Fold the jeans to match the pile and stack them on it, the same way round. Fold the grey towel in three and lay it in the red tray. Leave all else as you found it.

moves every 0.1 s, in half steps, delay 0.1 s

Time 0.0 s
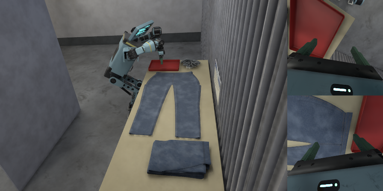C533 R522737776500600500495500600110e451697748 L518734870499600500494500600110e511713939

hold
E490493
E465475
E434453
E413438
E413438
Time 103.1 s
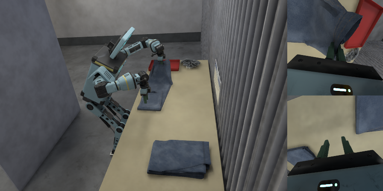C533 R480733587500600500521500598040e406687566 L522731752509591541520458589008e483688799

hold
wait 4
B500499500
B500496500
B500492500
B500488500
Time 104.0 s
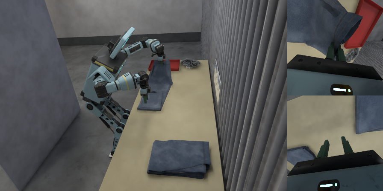C533 R480733587500600500521500598040e406687565 L522732751509591541520458589008e483688798

B500485500
B500482500
B500479500
B500476500
B500473499
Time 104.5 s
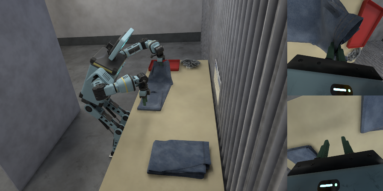C533 R478733577500600500521500598040e403687554 L520732741509591541520458589008e481688787

B500470499
B499468500
B499467500
B500465500
B500464500
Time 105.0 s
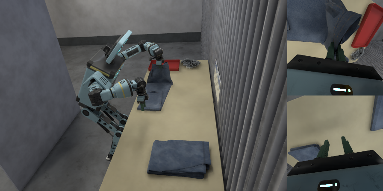C533 R475733562500600500522500598040e400687540 L517731726509591541520458589008e478688773

B500463500
B500462499
B500462499
B500462500
B500462500
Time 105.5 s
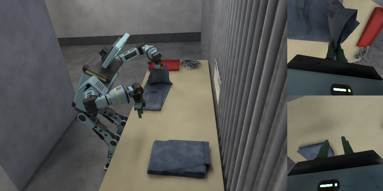C533 R470733541500600500522500598040e396687520 L513731705509591541520458588008e474688752

B499462500
B499463499
B500465499
B500467500
B500469500
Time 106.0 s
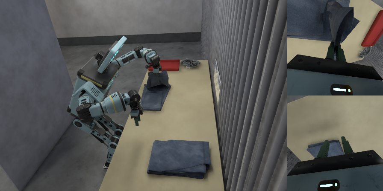C533 R465733521500600500522500598040e391687500 L508731685509591541521458588008e470688732

B500471500
B500473500
B500476500
B500479499
B500482499
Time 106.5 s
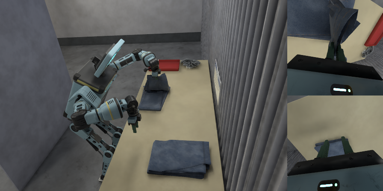C533 R462733504500600500522499598040e387687483 L505731669509591541521458588008e466688715

B500485500
B500488500
B500491500
hold
hold
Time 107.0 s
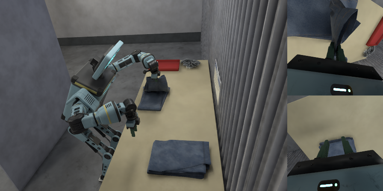C533 R461733498500600500522499598040e386687477 L503731662509591541521458588008e465688709

hold
hold
hold
hold
hold
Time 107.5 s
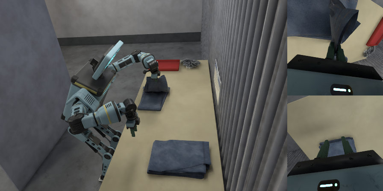C533 R461733498500600500522500598040e386687477 L504731662509591541521458588008e465688709

hold
hold
hold
hold
hold
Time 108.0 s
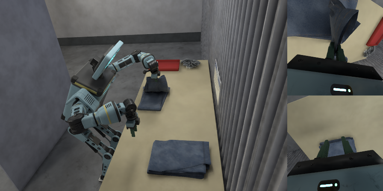C533 R461733498500600500522500598040e386687477 L504731662509591541521458588008e465688709

hold
hold
hold
hold
hold
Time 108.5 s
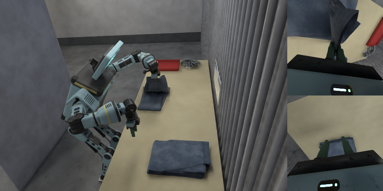C533 R461733498500600500522500598040e386687477 L504731662509591541521458588008e465688709

hold
hold
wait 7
L498502492504500499500
L497508484508500498500e506490478
L495514477512500498500e505476466
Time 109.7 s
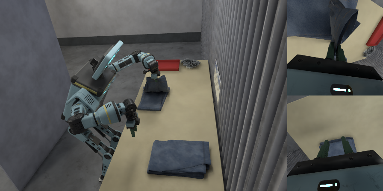C533 R461733498500600500522500598040e386687477 L503732661509590542520457588008e465688708

L496516470513500495500e507474456
L495518466515500495500e508476449
L493520467516500497500e507478445
L493522469516500497500e507482443
L496524470515502495500e504482442
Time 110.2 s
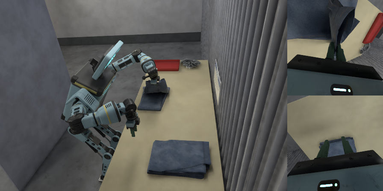C533 R461733498500600500522500598040e386687477 L502737654512584553519445582008e467682696

L496522470515502495500e501480438
L494524473518500496500e500484433
L494526473516500497500e501492434
L496526472514500497500e502504442
L496528472511500496500e504514450
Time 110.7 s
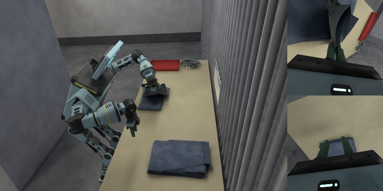C533 R461733498500600500522500598040e386687477 L501744646515574566517433572008e468678679

L494530473509500496500
L495530475508500498500
L497530474506502499500
L497532476508502498500
L497532476508500498500
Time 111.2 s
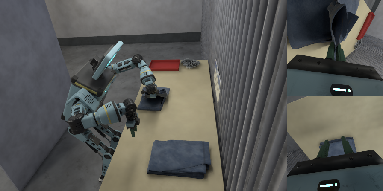C533 R461733498500600500522500598040e386687477 L499752639516568572515427566008e469683667

L495534477508500498500
L496534478506500499500
L498534480506500499500
L498534482505500497500
L497528484505502497500e496520470
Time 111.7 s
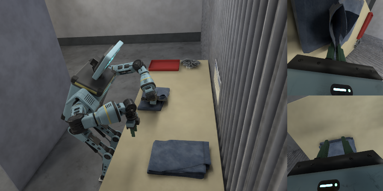C533 R461733498500600500522500598040e386687477 L499763632517562576514422561008e469694655

L498520488504502499500e497514478
L499510494502500500500e499510486
Le499502494
hold
L500498498
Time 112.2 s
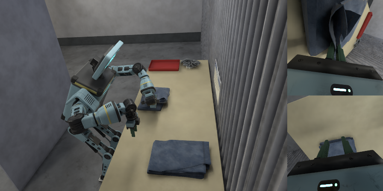C533 R461733498500600500522500598040e386687477 L498767631518560578513420559008e469696652

hold
E505501
E526505
E554510
E577515
E581516
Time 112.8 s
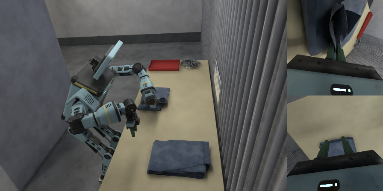C533 R461733498500600500522500598040e386687477 L498767630518560578513420559008e469696652

E562512
hold
hold
hold
hold
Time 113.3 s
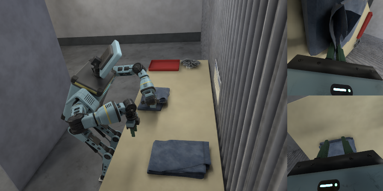C533 R461733498500600500522500598040e386687477 L498767631518560578513420559008e469696652

hold
hold
L500500500500500500532
L500502498
L498506498
L498504498502500500500
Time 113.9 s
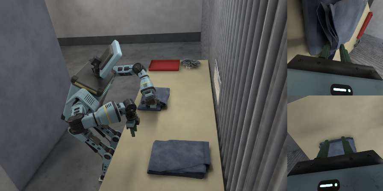C533 R461733498500600500522500598040e386687477 L498767630518560578513420559038e469696652

L500502500
hold
hold
hold
hold
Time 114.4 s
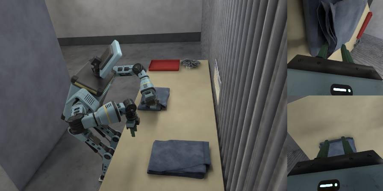C533 R461733498500600500522500598040e386687477 L498768630518560578513420558040e469697652

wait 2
L500500498
L497498485494500501500
L492494468489500504500
L489482451481500504500
L488474445475500505500
L492470460470500506500
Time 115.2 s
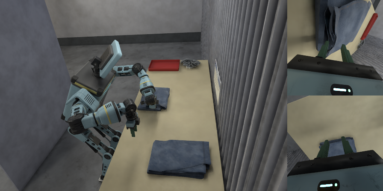C533 R461733498500600500522500598040e386687477 L496764621516570569516429569040e468695651

L494470476470500508500e503466535
L496464487470500508500
L498458487468500506500
L498456489468498506500
L499456496468498508500
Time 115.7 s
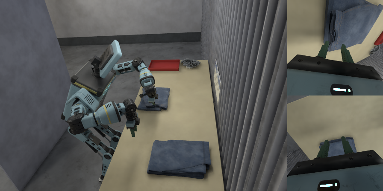C533 R461733498500600500522500598040e386687477 L495755616511587548519451585040e469687660

L500456510468500508500
L501454527470500506500
L500456541472500507500
L503458549472500507500e489484596
L503462556474500507500
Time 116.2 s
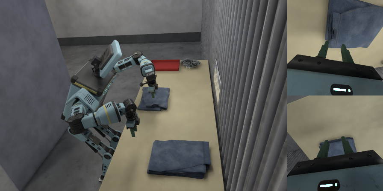C533 R461733498500600500522500598040e386687477 L495743622505598521522478595040e469682681

L503466560476500506500
L504476564478502506500
L505482566480504506500
L507490571489510504500
L506494573496514501500e474508562
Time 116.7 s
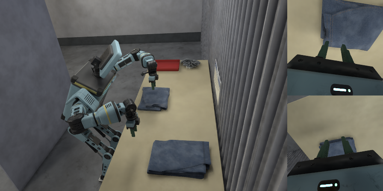C533 R461733498500600500522500598040e386687477 L497735642500600500526500596040e463684711

L508494573500516500500e473504554
L510494575502516500500
L510496575502514500500
L510498575502512500500
L508498573500512500500
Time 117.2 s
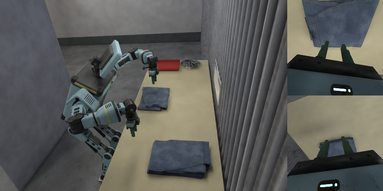C533 R461733498500600500522500598040e386687477 L499734662500600500539500592040e455687726

L508498573500512500500
L510498573500512500500e470506537
L510498573502512500500
L510498573502512500500
L509500571500510500500
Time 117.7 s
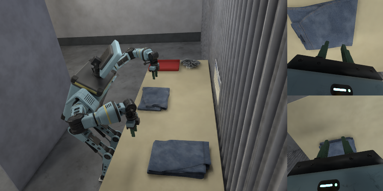C533 R461733498500600500522500598040e386687477 L501733680500600500549500587040e449689734

L509500559500508500500
L506500542502506500500
L502500521
hold
L500500500500500500500
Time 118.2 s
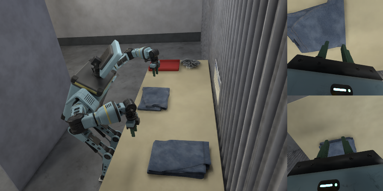C533 R461733498500600500522500598040e386687477 L503733692500600500554500584040e444693740

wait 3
R498498498
R495498493500502500500
R492498490500504500500
R490496488500504500500
R489494486500506498500e480496496
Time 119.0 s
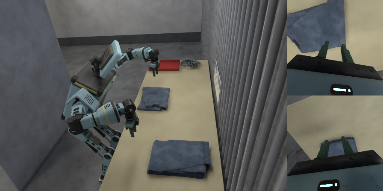C533 R459733496500600500524500597040e385687477 L503733692500600500554500584040e444693740

R487494481500508498500e478490498
R483494480502508498500e478492498
R482494478502508498500e476500495
R480494478502508498500e474502495
R478496475502510498500e473502495
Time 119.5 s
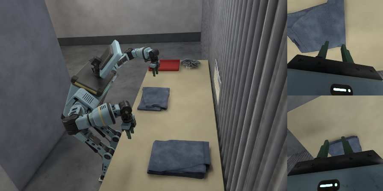C533 R455731491502600502531498595040e379686476 L503733692500600500554500584040e444693740

R476496475502512498500e471504494
R474498475504512499500e466502495
R472500476507510497500e464506495
R472500478509512498500e462510495
R471504480509512498500e464514495
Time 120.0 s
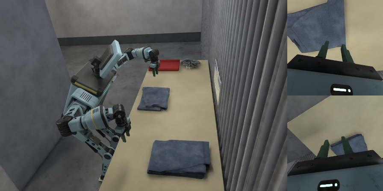C533 R447730483505600507542492590040e368688474 L503733692500600500554500584040e444693740

R473506482509512498500e464518495
R474508487511512496500e464522495
R475512491513510496500e466526495
R476516495515508497500e468530496
R480518498515508497500e476536495
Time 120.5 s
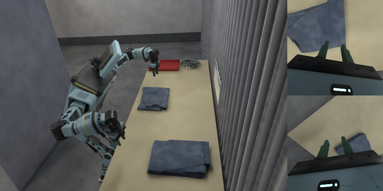C533 R440732480509598516550482585040e360693473 L503733692500600500554500584040e444693740

R485518503517508497500e480538496
R488522510517506495500e484538499
R493522517517504495500e488542498
R499520524519502496500
R504522529521500496500e500544498 Le500500502
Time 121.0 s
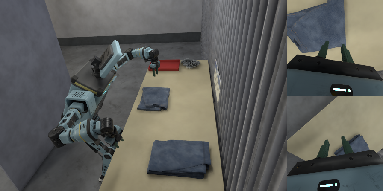C533 R437738483515593533553464577040e354707472 L503733692500600500554500584040e444693740

R510520534519496496500e506544499 Le500500500
R514518542519494496500e512548500
R519516547519494496500e516546501
R525516552519492496500e528542501
R528512552517492497500e534540503
